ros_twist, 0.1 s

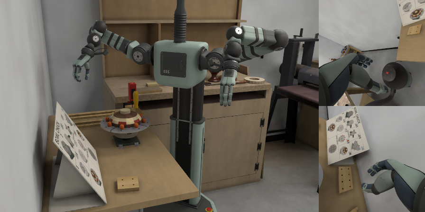R 417 -354 326, 0 -1 -100, 98 -18 1, 32, tips 13 17 104, 20 61 106, 5 61 105, -8 34 55. L 419 347 320, -1 2 -100, -99 -15 1, 78, tips 13 6 104, 17 -84 105, 4 -85 105, -11 -84 102. Base. Camera 1505 608 654, -85 -42 -32, -45 89 1

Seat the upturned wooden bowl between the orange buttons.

finished: true
